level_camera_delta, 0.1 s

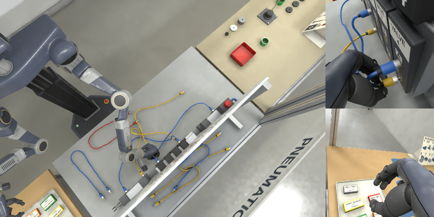R -698 1072 -247, 28 94 -18, 8 -21 -97, 27, tips 15 26 124, 24 68 126, 6 68 125, -10 41 66, -22 39 60. L -47 1260 3, 22 92 -33, -74 -7 -67, 5, tips 13 -35 124, 24 -59 125, 6 -52 126, -10 -40 62, -21 -39 56. Base. Camera 2173, 0 97 24, 100 0 0

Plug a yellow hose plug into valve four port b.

R500500500500500500500 L508499490500500500495t504475489i498512495m499514492r500500497l500500498 B500500500
